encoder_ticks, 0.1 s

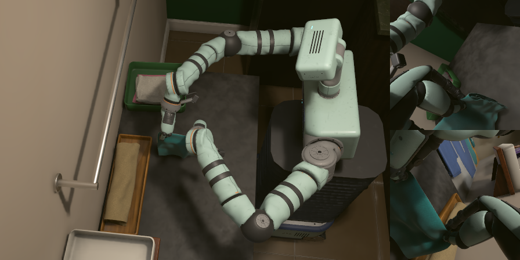R joints 102 18 -56 61 108 -74 -11, 592 144 158, 28 3 -96, 2 100 4, 0, tips 12 27 105, 20 37 104, 5 39 106. L joints 94 77 -66 112 138 -67 -23, 478 135 156, 16 -4 -99, 2 100 -4, 0, tips 12 -31 104, 17 -41 105, 4 -41 104. Torso joints 182. Base. Camera 445 797 1471, 3 -46 -89, -100 -9 2
3212,2256,1410,2739,3276,1200,1920,0,12,27,105,20,37,104,5,39,106,3118,2922,1302,3324,3617,1283,1792,0,12,-31,104,17,-41,105,4,-41,104,182,0,0,2048

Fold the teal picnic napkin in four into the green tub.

3212,2256,1410,2738,3276,1200,1919,0,14,46,98,16,29,100,4,32,102,3118,2923,1302,3325,3617,1283,1792,0,14,-48,98,16,-32,101,4,-38,103,182,0,0,2048
